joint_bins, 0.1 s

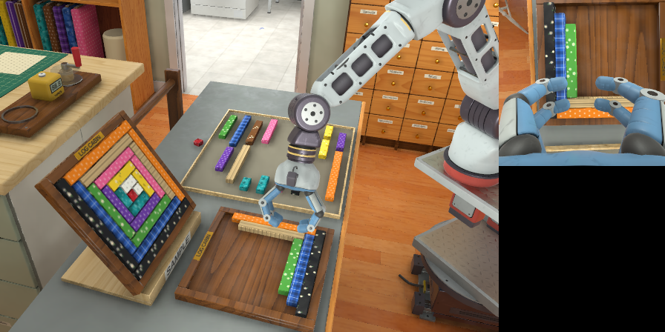R joints 4 35 93 30 38 20, 988 31 70, 32 29 -90, 69 -72 1, 37, tips 18 -27 131, 18 26 131, -18 26 131, -18 -26 131. Torso joints 290. Base. Camera 1444 629 758, -42 -70 -58, -87 50 2

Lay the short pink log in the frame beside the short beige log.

136 125 134 131 130 117 75 128 128 128 128 128 128 128 128 128 128 128 128 128 128 128 128
